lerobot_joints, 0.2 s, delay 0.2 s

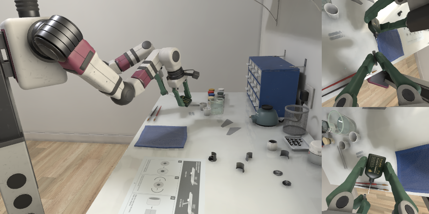R joints 41 -9 83 -6 -101 87, 567 -131 114, 35 5 -93, -89 -29 -35, 43. L joints 52 -5 67 45 -103 -7, 532 -25 135, -10 -65 -75, -62 -55 56, 5. Torso joints 721. Camera -71 -923 443, 51 79 -33, 83 -56 -6
{"right_j1.pos": 41.0, "right_j2.pos": -8.8, "right_j3.pos": 83.0, "right_j4.pos": -5.8, "right_j5.pos": -101.1, "right_j6.pos": 86.7, "right_grip.pos": 43, "left_j1.pos": 52.0, "left_j2.pos": -5.1, "left_j3.pos": 67.1, "left_j4.pos": 45.0, "left_j5.pos": -103.0, "left_j6.pos": -7.5, "left_grip.pos": 5, "t1.pos": 721.1}

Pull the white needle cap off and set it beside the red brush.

{"right_j1.pos": 46.2, "right_j2.pos": -10.9, "right_j3.pos": 70.3, "right_j4.pos": -3.6, "right_j5.pos": -101.2, "right_j6.pos": 102.9, "right_grip.pos": 35, "left_j1.pos": 51.0, "left_j2.pos": -3.7, "left_j3.pos": 61.8, "left_j4.pos": 31.2, "left_j5.pos": -92.3, "left_j6.pos": -18.7, "left_grip.pos": 0, "t1.pos": 721.1}
